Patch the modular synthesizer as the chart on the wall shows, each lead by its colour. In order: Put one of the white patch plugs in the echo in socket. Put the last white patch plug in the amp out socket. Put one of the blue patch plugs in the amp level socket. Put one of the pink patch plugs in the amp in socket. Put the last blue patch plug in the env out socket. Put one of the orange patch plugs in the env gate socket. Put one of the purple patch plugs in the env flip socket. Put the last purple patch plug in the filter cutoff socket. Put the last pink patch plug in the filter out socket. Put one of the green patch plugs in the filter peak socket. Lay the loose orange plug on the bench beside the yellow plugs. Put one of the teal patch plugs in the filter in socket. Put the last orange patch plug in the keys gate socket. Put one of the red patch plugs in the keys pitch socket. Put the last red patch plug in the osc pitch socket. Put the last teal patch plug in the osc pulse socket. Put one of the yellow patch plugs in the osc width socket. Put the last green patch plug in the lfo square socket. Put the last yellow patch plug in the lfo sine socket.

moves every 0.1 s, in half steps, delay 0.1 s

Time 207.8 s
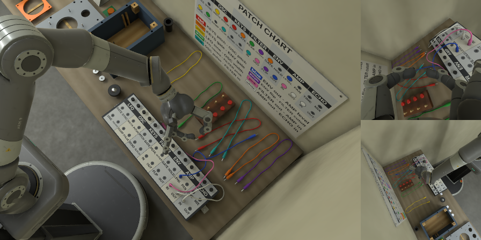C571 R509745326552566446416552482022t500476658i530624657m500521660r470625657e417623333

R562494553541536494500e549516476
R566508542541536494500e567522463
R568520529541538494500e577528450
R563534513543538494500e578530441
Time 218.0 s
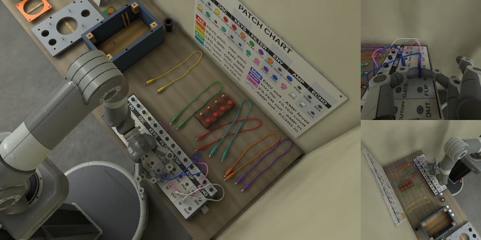C571 R476773293557534426421501439003t500484659i530594676m500510661r470595676e446652332

R501508502
R501508502
hold
hold
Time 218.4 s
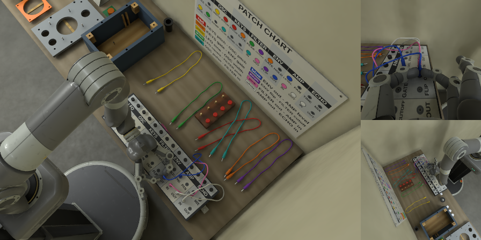C571 R476773293557534426421501439003t500484659i530594676m500510661r470594676e446653332

R500500500
hold
hold
hold
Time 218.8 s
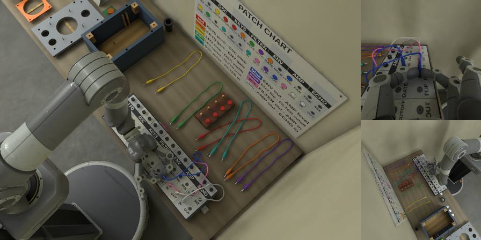C571 R476773293557534426421501439003t500484659i530594676m500510661r470594676e446652332

Rt500512493m500481488
Rt500502499m500496498
Rt500499500m500501500
Rt500497500m500503500
Rt500496500m500504500
Rt500495500i500506497m500508500r500506497
Rt500499499i500518491m500506499r500516491
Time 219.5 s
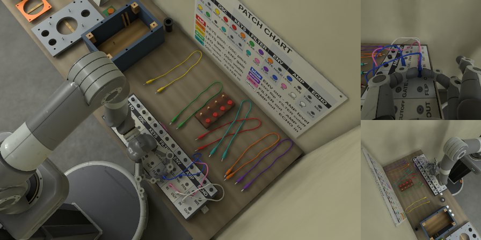C571 R476774293557534426421501439007t500481659i530594676m500512661r470594676e446652332

Ri500520489m500503499r500520489
Rt500502499i500518489r500519487
Ri500512491r500514490
R502498499i500508493r500509493
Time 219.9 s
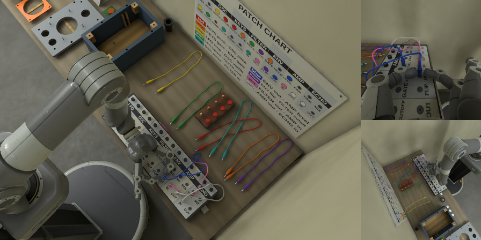C571 R476774293557534426421501439014t500480658i530615665m500517660r470615665e446652332

R505494496503500501500i500505495r500506495
R508490493503500503500i500505496
R507486491503500503500
R506486493504500500500r500503497
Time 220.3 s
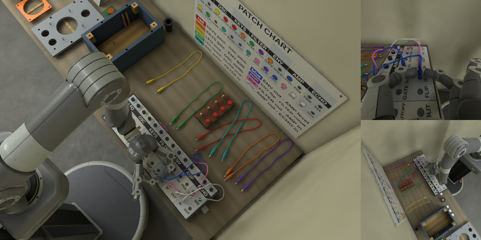C571 R477772293557536426421501439013t500481658i530620661m500517660r470623659e446650330

R503492497i500504496r500503497
hold
hold
Rt500505500i500503497m500495500r500502498
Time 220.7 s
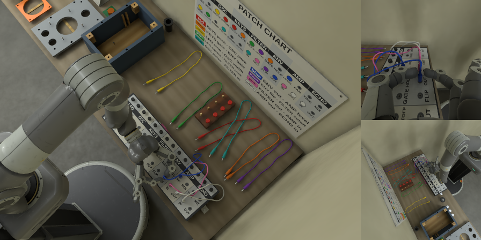C571 R477770292557537427421502439013t500481658i530622660m500517660r470622659e446647327

Ri500503497
Rm500495500r500503497
Rt500504500m500494500
Rt500499500m500499500
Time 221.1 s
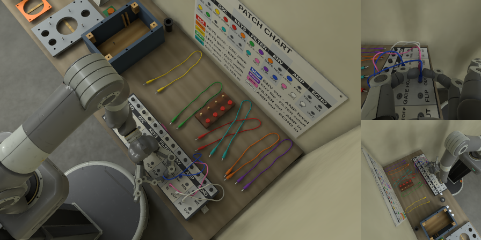C571 R478770292557537427421502439004t500485658i530621661m500512661r470621660e446647327

Rt500505497i500502498m500490494r500502498
Rt500512492i500499501m500479486r500499501
Rt500518488i500496503m500471479r500495504
Ri500493505m500473480r500493506
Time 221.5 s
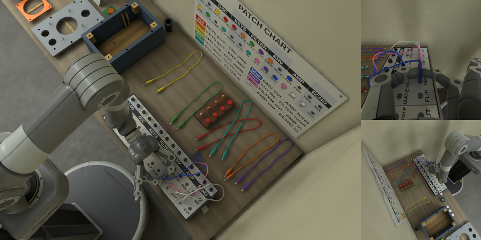C571 R477770292557537427421502439000t500486657i530619662m500510660r470619662e446647327

R500504500i500493506r500492506
R500508500t500517490i500492505r500493505
R500512500i500492505r500496503
R500518500i500497502r500499501
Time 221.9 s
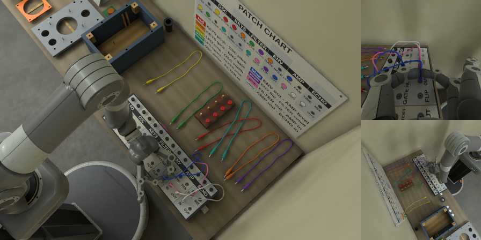C571 R477771291557537427421502439000t500487656i530608670m500509659r470608670e446648328

R500520500
R498516501
R498518501e509518501
R498520501
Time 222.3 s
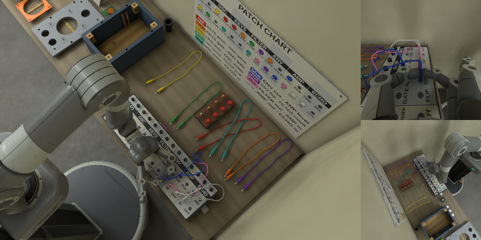C571 R478772291557537427421502439000t500487656i530605672m500509659r470608670e447649328

R498520501
R498516501
R498510501
R498504501
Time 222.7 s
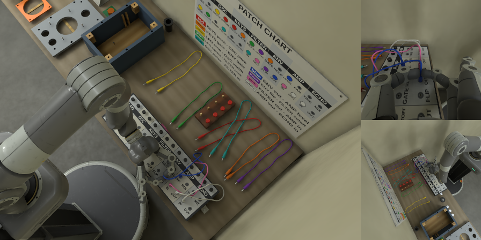C571 R478772291557538427421502439000t500487656i530606672m500509659r470608670e447649327

hold
R498506501
hold
hold
R500500500500500500500
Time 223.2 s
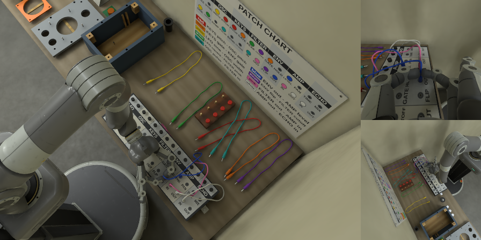C571 R478772291557538427421502439000t500487656i530606672m500509659r470608670e447649327

hold
hold
hold
R500500500
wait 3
Rt500516490m500473481
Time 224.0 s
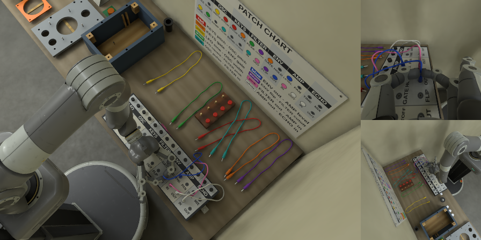C571 R478772291557538427421502439000t500487656i530606672m500509659r470608670e447648327

Rt500511493i500505496m500480487r500503498
Rt500499499i500514490m500497496r500511492
Rt500490502i500513490m500510500
Rt500488503m500513501
Rt500489502m500513501r500505496
Rt500495500m500506501r500505496
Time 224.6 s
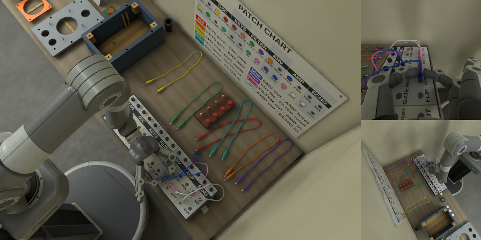C571 R478772291557538427421502439014t500480658i530614666m500517659r470617663e447648327

Rr500505496
R498500501m500499500r500505495
R490494513
R480486525t500501500
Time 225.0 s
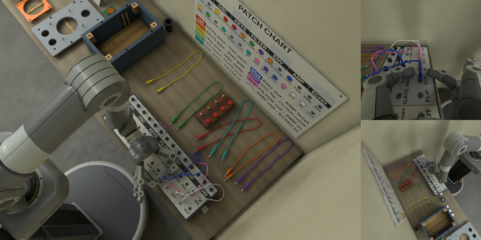C571 R478772291557538427421502439025t500475658i530614666m500523660r470622659e447648328

R477468533r500501499
R482446535e469452497
R502420532501498502500e467428470
R527404524505494502500e461410446
